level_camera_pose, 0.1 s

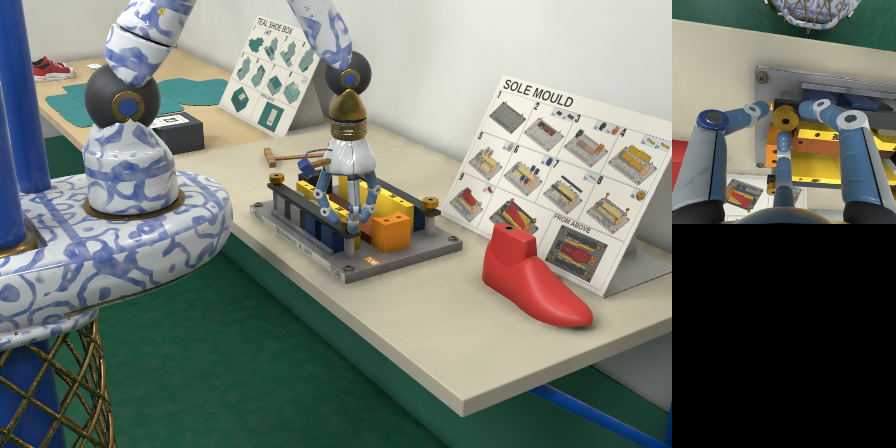R 15 573 1345, 0 100 0, -14 0 99, 39, tips 0 -27 146, 23 14 146, -24 14 146. Base. Camera 1487, -1 40 92, 100 1 0
R504643586500600500486500599039t500500500i500500500m500500500 B500500500

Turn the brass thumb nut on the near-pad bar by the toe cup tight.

R504643586500600500439500580039
